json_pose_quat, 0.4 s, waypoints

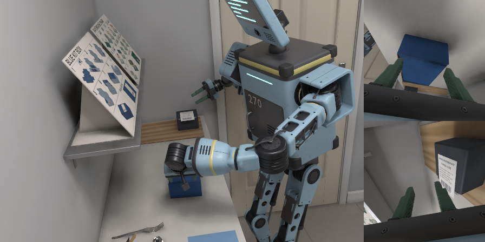R 150 -534 1040, 92 -16 -35, -35 5 -94, 40. L 505 58 992, -24 -50 -83, 90 -43 0, 80. Base. Camera 881 1090 1759, -33 -84 -43, -91 41 -11
{"right": {"position": [0.150, -0.534, 1.040], "rotation": [0.367, -0.531, 0.627, -0.437], "gripper": 0.040}, "left": {"position": [0.505, 0.058, 0.992], "rotation": [0.156, 0.808, 0.512, -0.247], "gripper": 0.080}, "base": [0.000, 0.000, 0.000]}

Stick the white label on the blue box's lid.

{"right": {"rotation": [0.367, -0.532, 0.626, -0.436]}, "base": [0.009, 0.014, -0.014]}
